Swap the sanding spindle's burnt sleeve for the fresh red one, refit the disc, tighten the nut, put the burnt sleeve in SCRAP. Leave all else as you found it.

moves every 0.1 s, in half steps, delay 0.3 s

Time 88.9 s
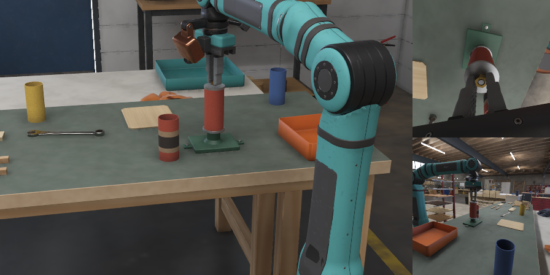C522 R509619633500600500534500406016

R501498498500628500500
R501498498500628500500
R503498499500628500500
R503498499500628500500
R503498499500628500500
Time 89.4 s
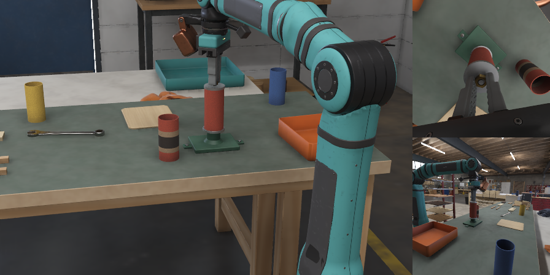C522 R509619633500600500439500421016

R501498498500630500500
R501498498500630500500
R503498499500628500500
R503498499500628500500
R503498499500628500500
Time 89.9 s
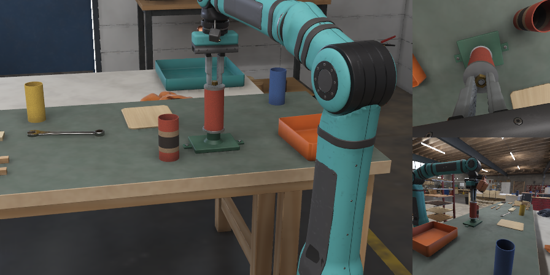C522 R509619633500600500400500500016

R503498499500628500500
R503498499500628500500
R503498499500628500500
R503498499500628500500
R503498499500628500500
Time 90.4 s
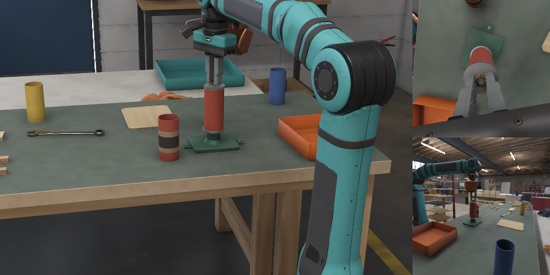C522 R509619633500600500446500584016

R503498499500628500500
R503498499500628500500
R503498499500628500500
R503498499500606500500
R503498499500562500500
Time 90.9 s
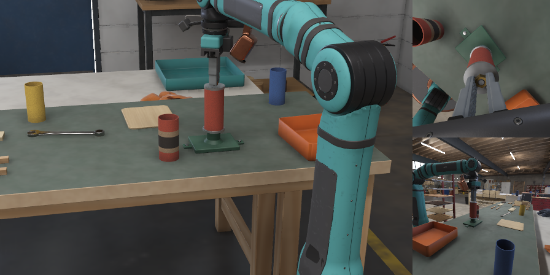C522 R509619633500600500551500586016

hold
R504498498500504500500
hold
hold
R503498499500498500510
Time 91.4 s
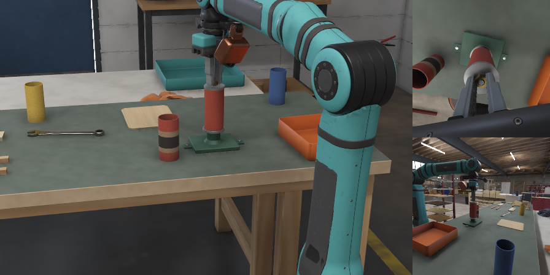C522 R509619633500600500579500561016

R503498499500498500509
hold
R502498497
R500498496500478500500
R500498496500436500500
R501498498500400500500
